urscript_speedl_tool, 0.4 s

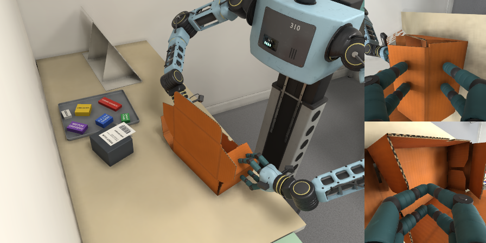R 81 778 850, 45 67 -59, 33 -74 -58, 0, tips 18 -2 130, 19 8 132, -19 7 131, -19 -3 129. L 243 777 684, -56 35 75, 21 94 -28, 51, tips 18 33 131, 19 -34 131, -19 -32 131, -19 33 131. Base. Camera 858, 2 65 76, 100 -3 0

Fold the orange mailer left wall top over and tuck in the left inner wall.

speedl(in_tool([0.000, 0.000, 0.000, 0.00, 0.00, 0.00]), a=5) # right
rq_move(255) # right
set_thumb([0.000, 0.000, 0.000]) # right
set_index([0.000, 0.000, 0.000]) # right
set_middle([0.000, 0.000, 0.000]) # right
set_ring([0.000, 0.000, 0.000]) # right
speedl(in_tool([0.001, -0.010, 0.024, -0.69, 0.01, -0.01]), a=5) # left
rq_move(140) # left
set_thumb([0.000, 0.000, 0.000]) # left
set_index([0.000, 0.000, 0.000]) # left
set_middle([0.000, 0.000, 0.000]) # left
set_ring([0.000, 0.000, 0.000]) # left
set_base([0.000, 0.000, 0.000])
